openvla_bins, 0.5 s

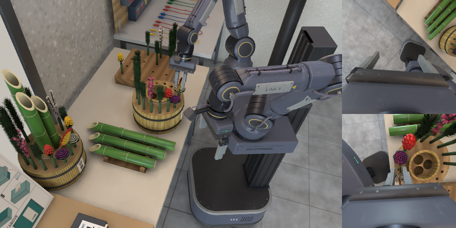R 39 -130 1334, -12 85 51, -96 -24 17, 20. L 118 76 892, -6 68 73, -31 -71 63, 110. Base. Camera 1142, 3 -67 -74

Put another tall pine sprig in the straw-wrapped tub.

130 114 120 128 128 128 46 128 128 128 128 128 128 255 128 128 128
